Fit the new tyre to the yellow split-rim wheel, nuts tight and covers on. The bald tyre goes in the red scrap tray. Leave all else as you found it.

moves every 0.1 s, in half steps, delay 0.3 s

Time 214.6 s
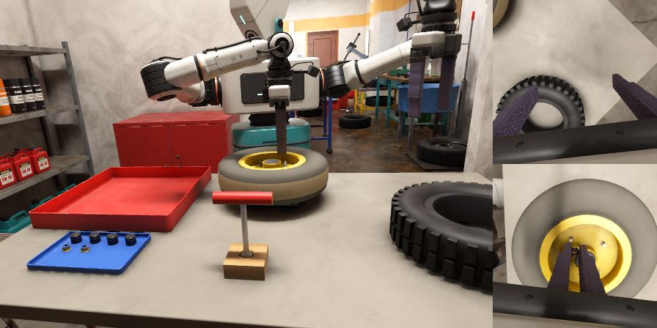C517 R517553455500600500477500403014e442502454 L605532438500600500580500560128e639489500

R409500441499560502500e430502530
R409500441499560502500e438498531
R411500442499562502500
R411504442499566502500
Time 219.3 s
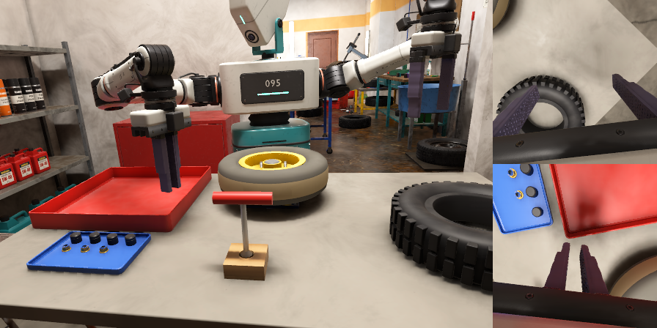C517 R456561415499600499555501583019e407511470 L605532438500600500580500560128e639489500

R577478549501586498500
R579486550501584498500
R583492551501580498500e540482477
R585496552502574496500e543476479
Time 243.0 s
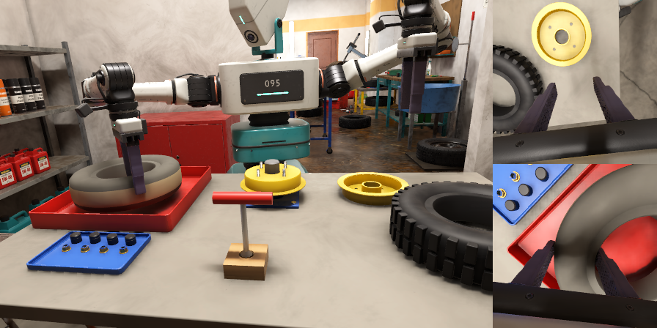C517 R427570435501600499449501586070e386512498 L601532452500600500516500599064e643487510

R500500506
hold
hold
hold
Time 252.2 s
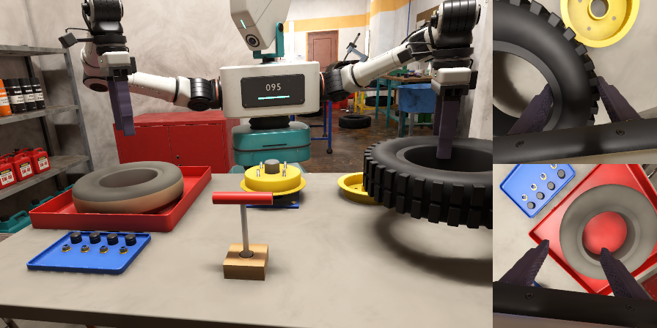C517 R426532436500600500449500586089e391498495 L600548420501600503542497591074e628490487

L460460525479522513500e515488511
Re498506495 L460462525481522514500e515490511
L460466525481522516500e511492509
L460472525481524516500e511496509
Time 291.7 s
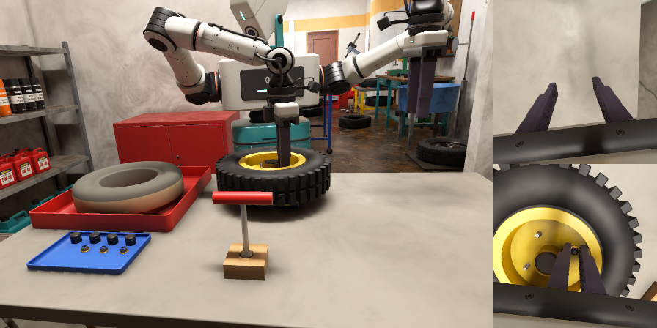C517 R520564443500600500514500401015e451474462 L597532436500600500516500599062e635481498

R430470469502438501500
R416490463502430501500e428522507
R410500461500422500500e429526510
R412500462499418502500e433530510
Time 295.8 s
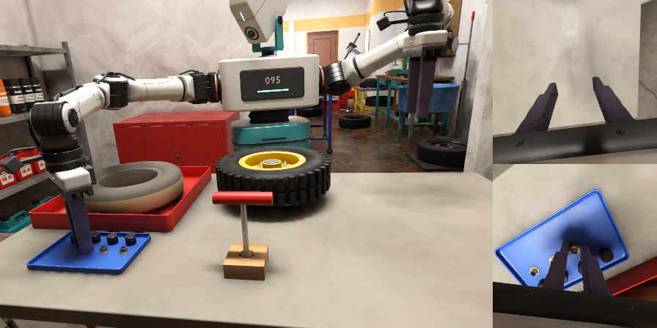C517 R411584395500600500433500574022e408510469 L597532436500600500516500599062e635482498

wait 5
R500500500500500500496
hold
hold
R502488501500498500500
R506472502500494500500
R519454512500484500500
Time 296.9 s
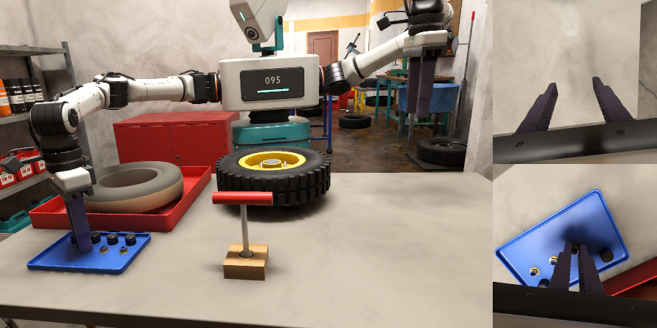C517 R411584395500600500433500574012e408510469 L597532436500600500516500599062e635482498

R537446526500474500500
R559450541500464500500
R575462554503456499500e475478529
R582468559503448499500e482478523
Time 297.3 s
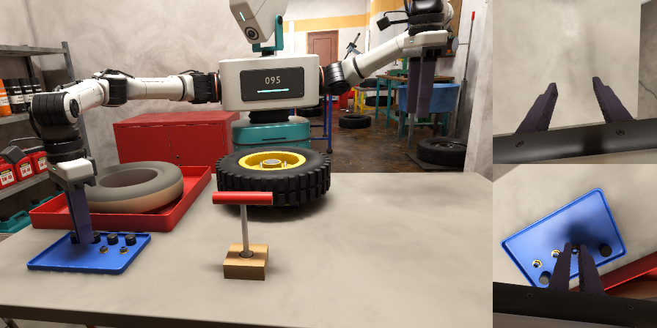C517 R413579396500600500428500570013e407507471 L597532436500600500516500599062e635482498

R584470558503444499500
R582470557503442499500
R582470557503438499500
R582470557503436499500
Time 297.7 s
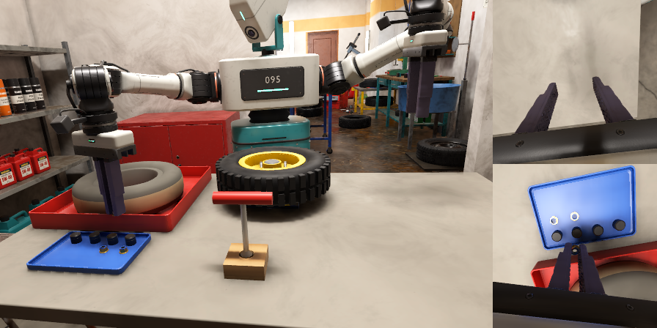C517 R430568408499600499407500537012e400502478 L597532436500600500516500599062e635482498

R582470557503434499500e509482495
R582470557503434499500e512480492
R583472556503434499500e516482487
R583474556503434499500
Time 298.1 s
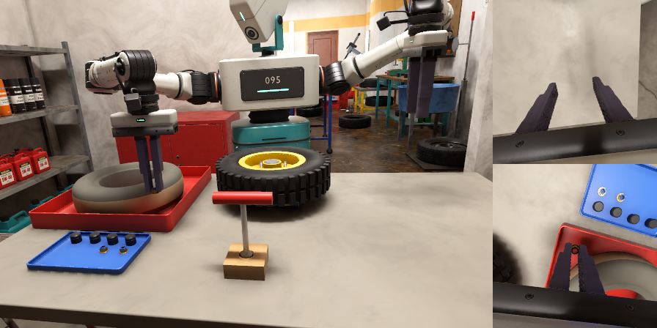C517 R448561421499600499400499490012e401499478 L597532436500600500516500599062e635481498

R584476558503434499500
R584484558501436498500
R584492558501440498500e537486472
R586496559503444499500e545482469
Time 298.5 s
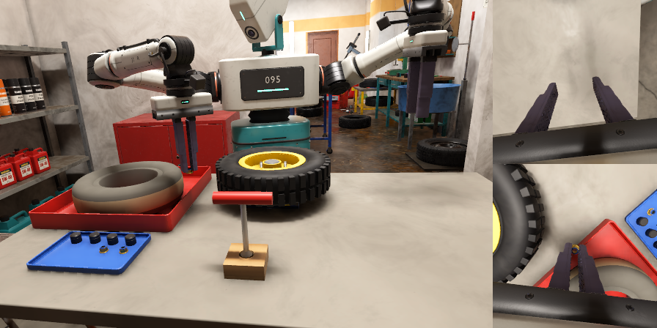C517 R467555434499600500418499442012e406495474 L597532436500600500516500599062e635481498

R588498560503448499500e553484465
R589500562501454498500e559484466
R586504559501460498500e566486466
R574518552501470498500
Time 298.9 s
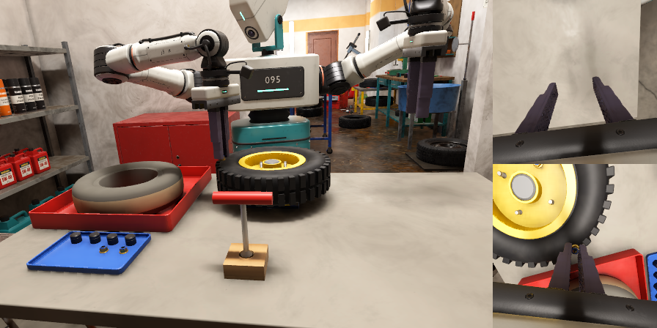C517 R486553447499600500453500412012e416491467 L597532436500600500516500599062e635481498

R557532541501480498500
R532534522501490498500
R512528507
R502516501
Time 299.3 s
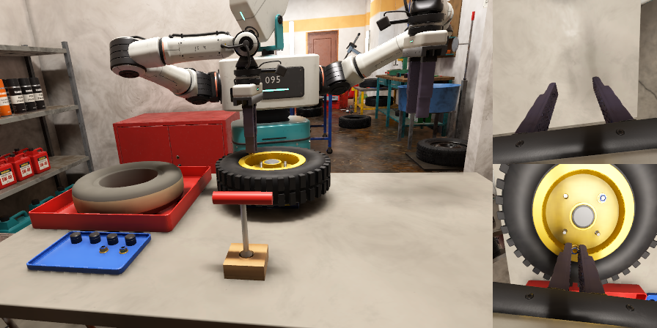C517 R502555459499600500477500403012e427490462 L597532436500600500516500599062e635481498

R500506500
hold
hold
R500506500500496500500
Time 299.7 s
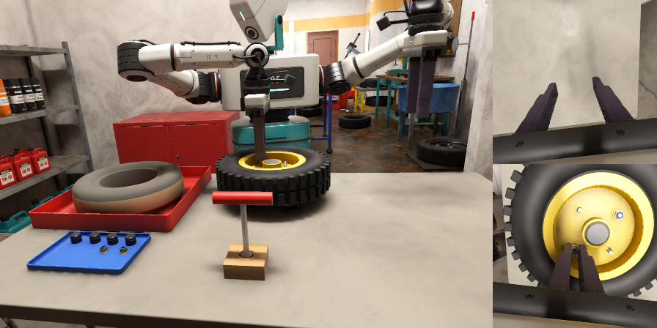C517 R506561462500600500481500402012e431492459 L597532436500600500516500599062e635481498

R500514500500492500500
R498518499499494502500
R500516500500502500500
R500510500500530500500e499494502
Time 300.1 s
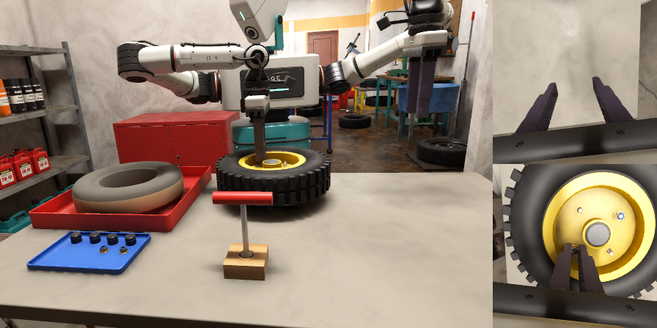C517 R506563462500600500484500401012e431493459 L597532436500600500516500599062e635481498

R500506500500562500500e503486503
R500506500500590500500
R500506500500608500500e502482505
R500506500500614500500
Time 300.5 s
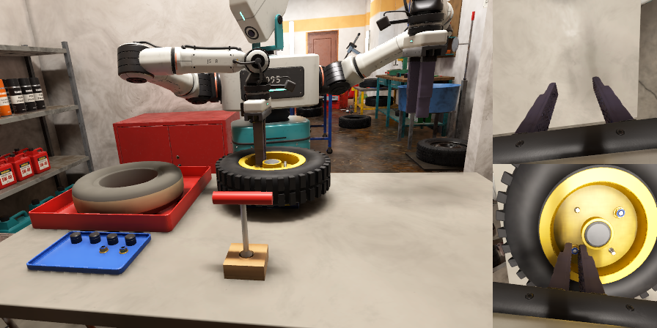C517 R506564462500600500469500405012e431493459 L597532436500600500516500599062e635481498

R500506500500614500500e504482506
R500506500500614500500
R500506500500616500500e503476508
R498506499500616500500
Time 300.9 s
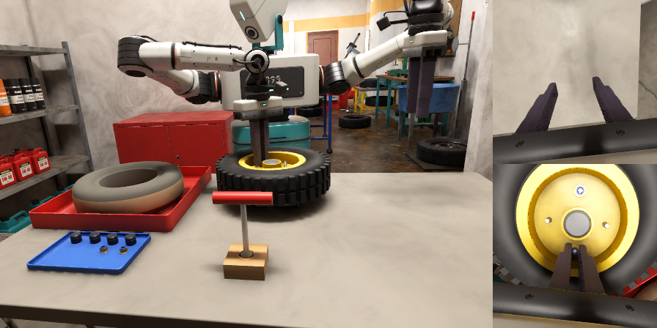C517 R506564462500600500410500457012e431489460 L597532436500600500516500599062e635481498

R498506499500616500500e504476510
R498506499500616500500
R498506499500614500500e507476509
R498506499500614500500e508470512
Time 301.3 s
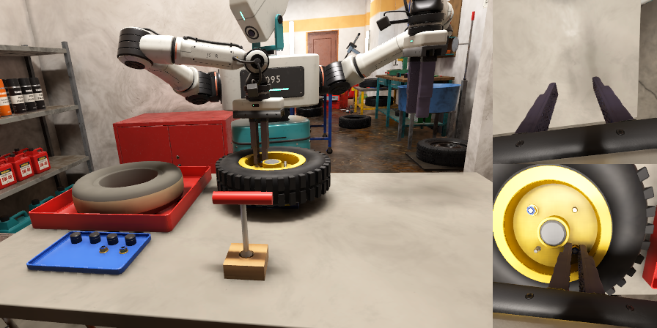C517 R506564462500600500409500541012e432484462 L597532436500600500516500599062e635481498

R498506499500616500500
R498506499500616500500e510472513
R498506499500614500500
R498506499500614500500e515468515
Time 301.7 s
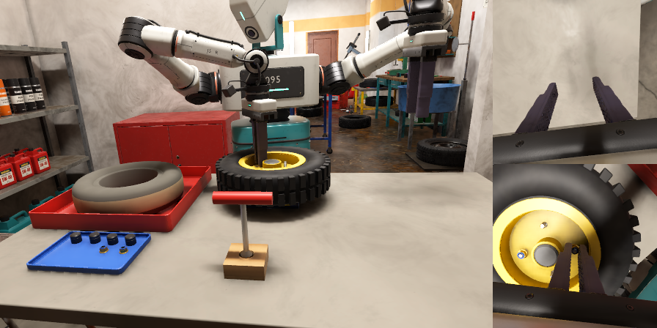C517 R506564462500600500484500599012e433477465 L597532436500600500516500599062e635481498

R500506500500616500500
R500506500500616500500e518468518
R500506500500616500500e520466521
R500506500500616500500e521466522
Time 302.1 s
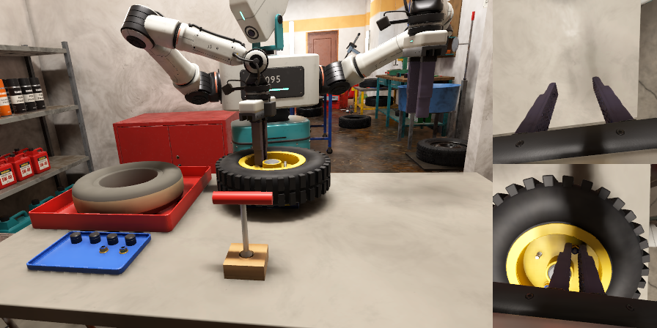C517 R506564462500600499566500575012e436470469 L597532436500600500516500599062e635481498

R500506500501614498500e524464525
R500506500501614498500
R500506500500616500500
R500506500500616500500e520480515
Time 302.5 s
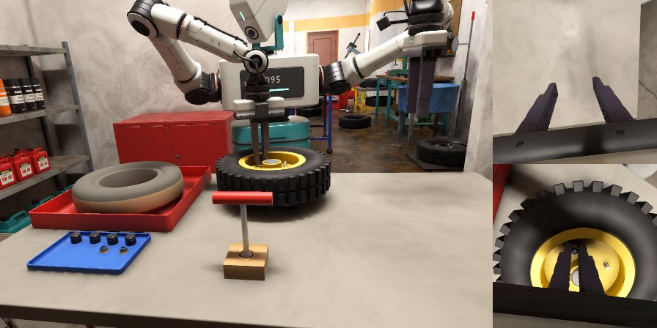C517 R506564462500600500600500498012e440462474 L597532436500600500516500599062e635481498

R500506500500612500500e509494504
R500506500500598500500
R500506500500578500500
R500502500500546500500
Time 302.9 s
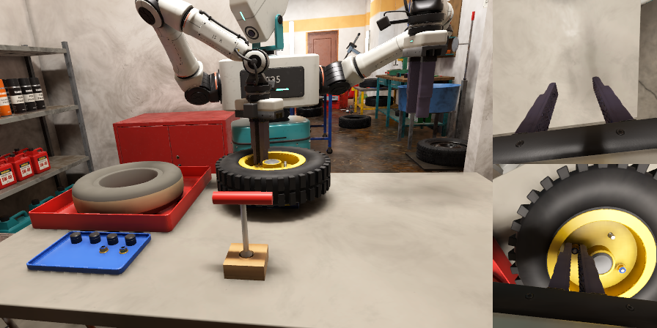C517 R506564462500600500571500429012e444458477 L597532436500600500516500599062e635481498

R500498500
hold
hold
R500494500
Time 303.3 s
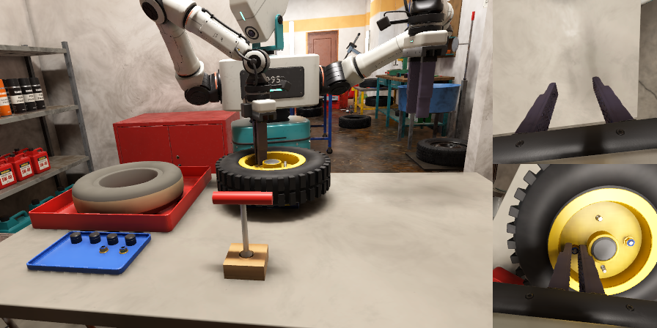C517 R506564462500600500530500405012e446455480 L597532436500600500516500599062e635481498

R500492500
hold
hold
R500500500
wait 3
R499500502500500500510
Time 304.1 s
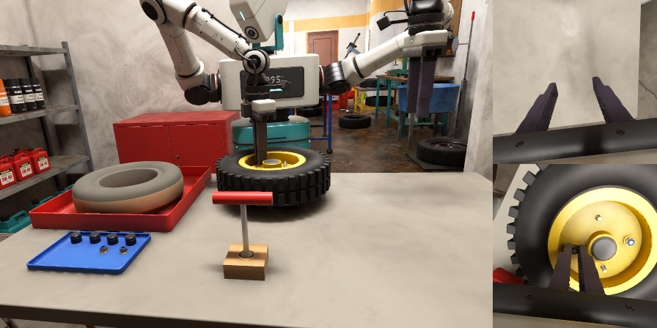C517 R506564462500600500530500405012e446455479 L597532436500600500516500599062e635481498

R499500502500500500503
hold
hold
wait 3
R499482497500496500500
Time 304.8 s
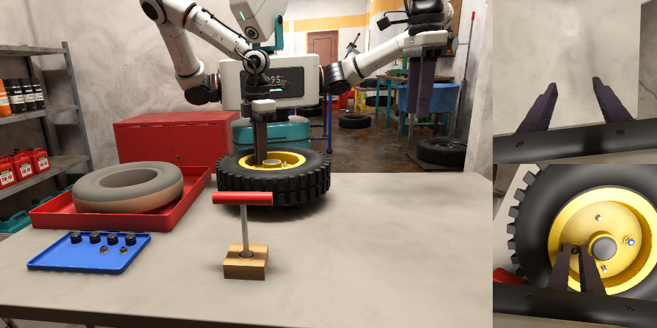C517 R506564462499600500530500405015e446455480 L597532436500600500516500599062e635481498

R496464494500486500507
R480456481500466500500
R457456467500446500500e428532492
R440474452500432500500e412554482
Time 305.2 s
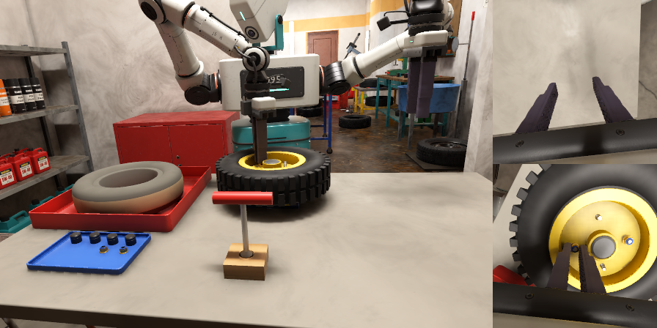C517 R506560461500600500535500406015e444455480 L597532436500600500516500599062e635481498

R427492440500422500500e418558484
R424500439502416501500e430554491
R426502442499412502500e443548496
R430502443499410502500e451546499
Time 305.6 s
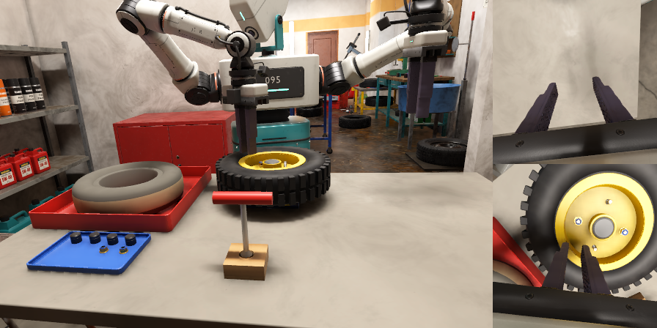C517 R495554453500600500570499429022e430462479 L597532436500600500516500599062e635482498

R430502443499408502500e459542500
R431508446499406502500e463540500
R435512448499406502500e470538501
R437516448497406501500e477536499
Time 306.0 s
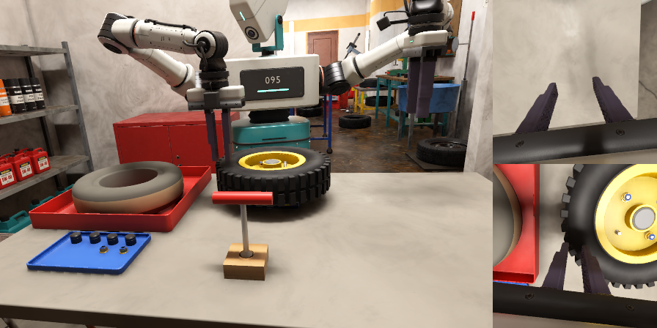C517 R477554438501600500600499498022e414476478 L597532436500600500516500599062e635482498

R437520448497404501500e478534500
R437522448499404502500e482534497
R436526450499406502500e487532495
R437528448497406501500e489530495
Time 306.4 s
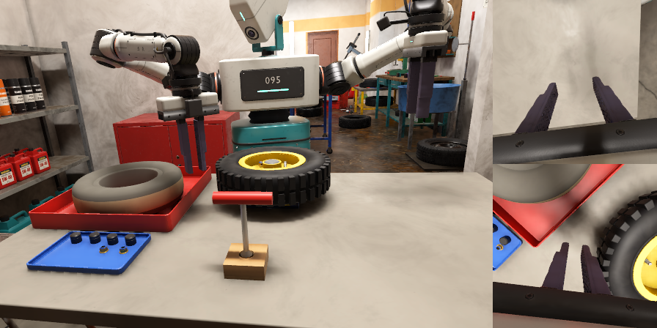C517 R463558426501600500576499565022e408484478 L597532436500600500516500599062e635482498

R435528448497406501500e494528493
R433528447497410501500e497526490
R432530444498412499500e501528487
R429530441498416499500e507526483
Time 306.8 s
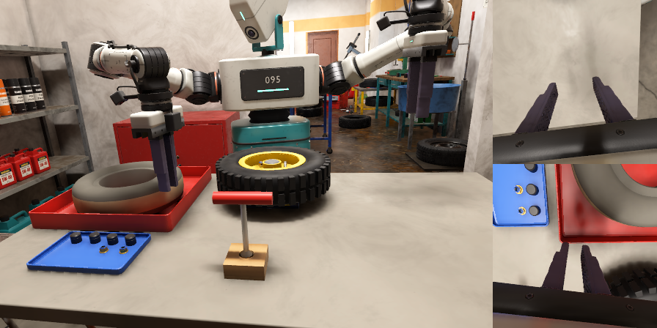C517 R448564415500600501514499599022e405491476 L597532436500600500516500599062e635482498

R427530440497422501500e514528477
R429530441497434501500e521522476
R435528448497448501500e524522473
R453518461497466501500
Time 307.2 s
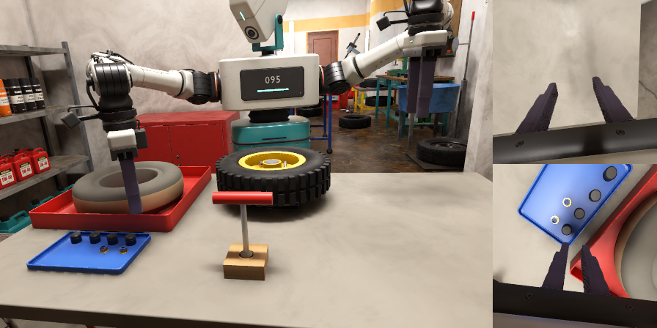C517 R435570404501600501459500591022e406496473 L597532436500600500516500599062e635481498

R473510476497482501500
R488504487497492501500
hold
hold
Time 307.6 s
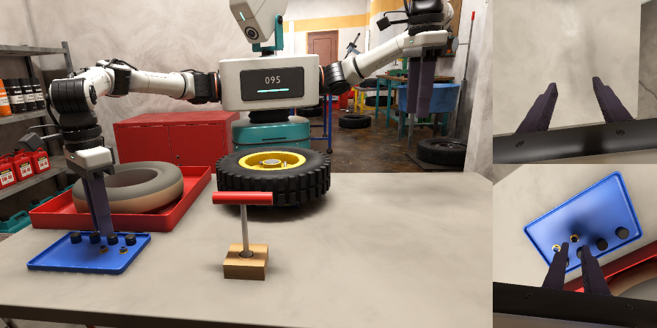C517 R422575394501600501430500571022e412502467 L597532436500600500516500599062e635482498

R501500498499500502500
hold
hold
R500508500
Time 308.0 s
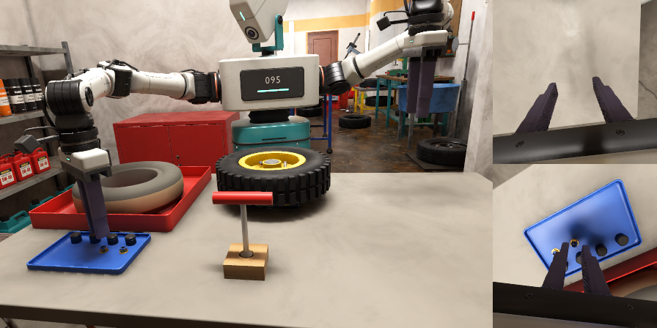C517 R421575393500600500429500570022e412502467 L597532436500600500516500599062e635482498

R502516501
R502530501
R500538500
R498532499
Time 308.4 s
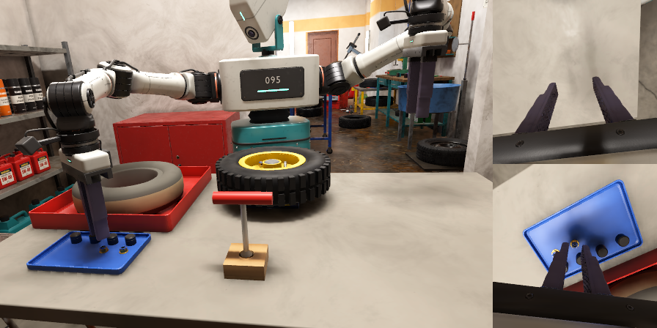C517 R421577393500600500429500570022e412503467 L597532436500600500516500599062e635482498

R500520500
R500510500
R500504500
hold
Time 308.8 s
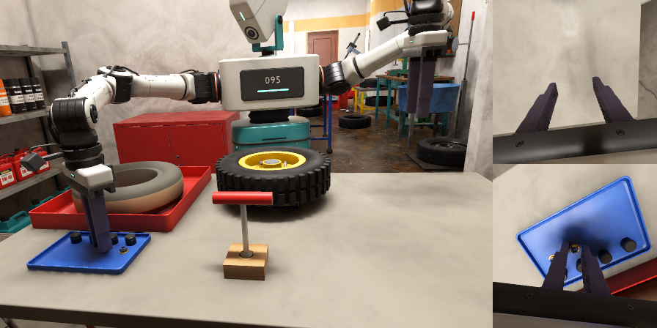C517 R421583393500600500429500570022e412505466 L597532436500600500516500599062e635482498

R500500500500500500487
hold
hold
hold
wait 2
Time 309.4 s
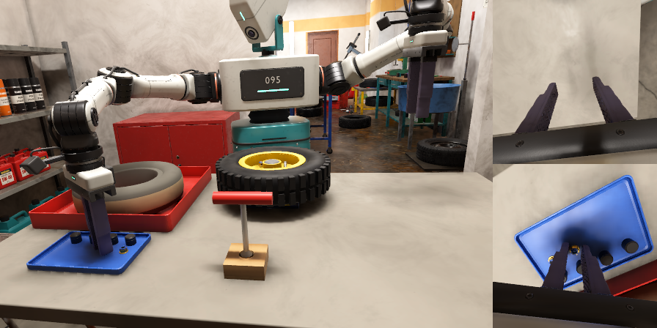C517 R421584393500600500429500570022e412506466 L597532436500600500516500599062e635482498

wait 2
R502486501500498500490
R506470502500494500500
R521454513500484500500
R541444527500474500500e483466521
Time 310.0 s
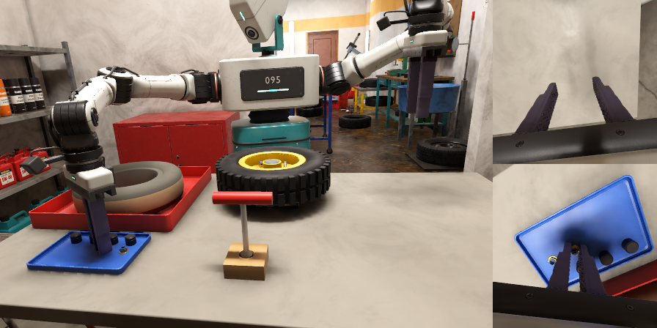C517 R422583393500600500429500570013e412506467 L597532436500600500516500599062e635482498

R563446541500464500500e482462523
R579458554503456499500e485472520
R585464556503450499500e489480515
R586464554503448499500e495480511
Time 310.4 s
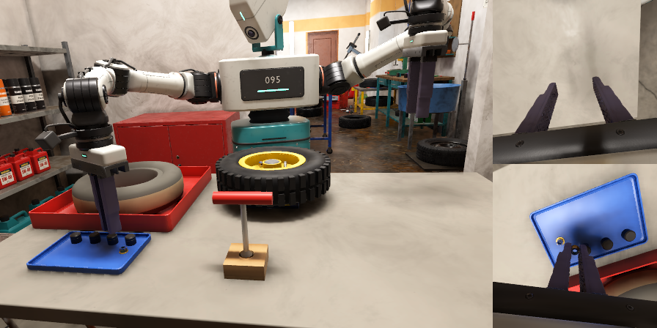C517 R430572398500600499417500555013e408499471 L597532436500600500516500599062e635481498

R587464557503444499500e502480505
R588464555501440498500e506480502
R586464554501438498500
R586464554502436501500
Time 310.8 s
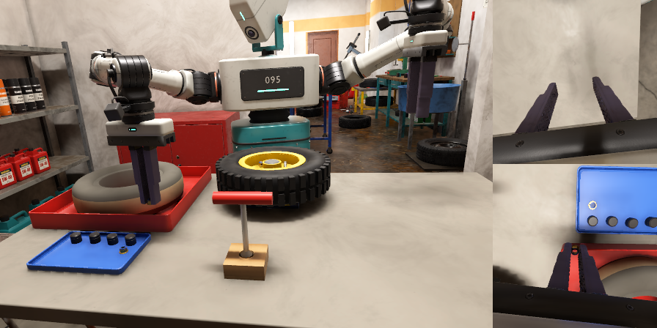C517 R449564411500600500402500518013e407494473 L597532436500600500516500599062e635482498

R586468554502434501500
R588474555503434499500e528480485
R588482555503436499500e533480483
R589488556501438498500e539486479
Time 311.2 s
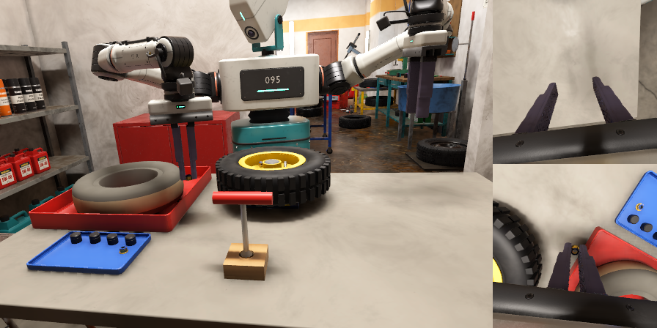C517 R468556423499600499405499468013e411490472 L597532436500600500516500599062e635481498

R591494559501440498500e542490476
R591498559501442498500e550490473
R591502559500444500500e559490472
R591502559502450501500e565490473
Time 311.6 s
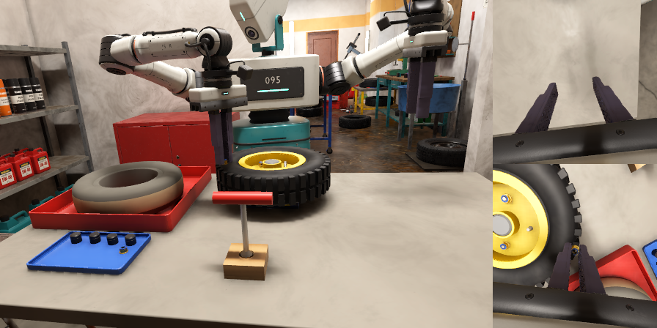C517 R488553436500600500431499427013e420486467 L597532436500600500516500599062e635482498

R592500559503456499500e571490475
R591502557501460498500e574492478
R579516550501470498500e568500480
R565528542501478498500e561508484
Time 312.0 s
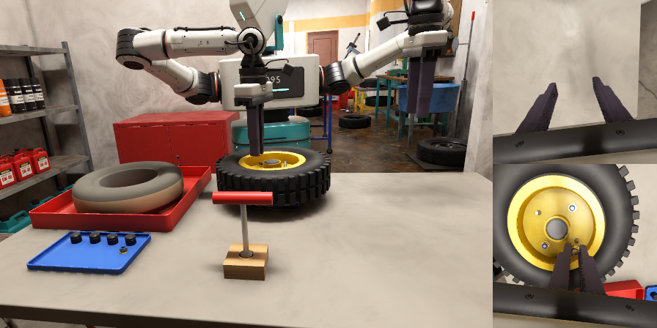C517 R508553450499600500465500406013e435484461 L597532436500600500516500599062e635481498

R538532524e535512488
R514528508e511512494
R502518501501500498500
hold
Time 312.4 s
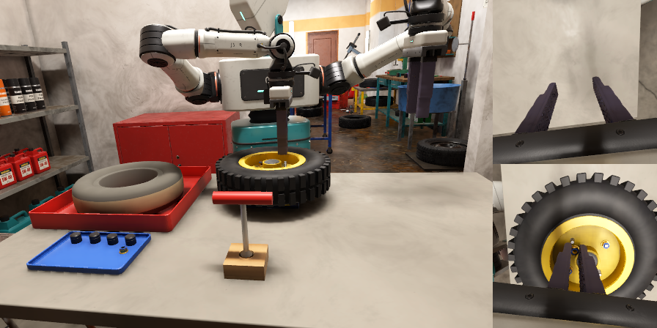C517 R522558459499600500482500402013e448485458 L597532436500600500516500599062e635481498

hold
hold
R500506500500498500500
R500514500500494500500
R500518500
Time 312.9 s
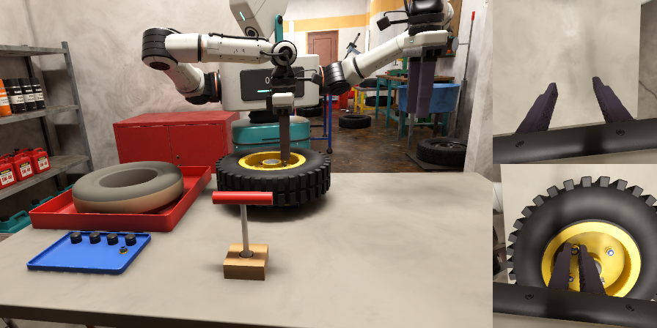C517 R523561459500600500482500402013e448486457 L597532436500600500516500599062e635482498

R500516500500504500500
R500510500500532500500
R500504500500562500500e502484505
R500500500500588500500
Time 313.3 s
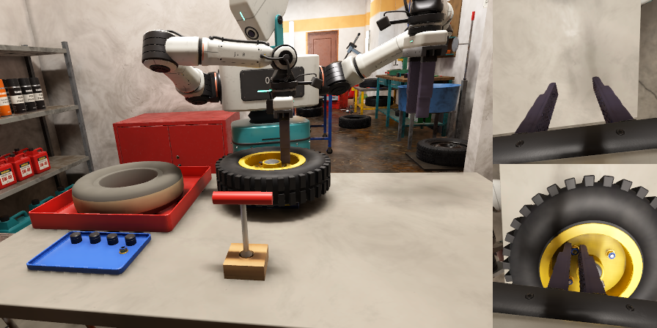C517 R523564459500600500483500401013e448488457 L597532436500600500516500599062e635482498

R500498500500606500500e504474510
R500498500500612500500
R500498500500614500500e505470513
R500498500500614500500
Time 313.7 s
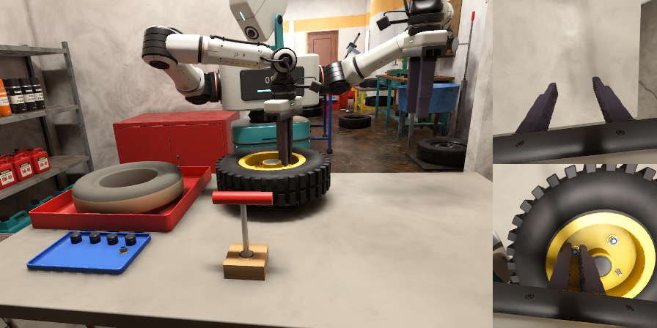C517 R522565459500600500436500423013e448485457 L597532436500600500516500599062e635481498

R500498500500614500500e508468516
R500498500500614500500
R500498500500612500500e510466519
R500498500500612500500
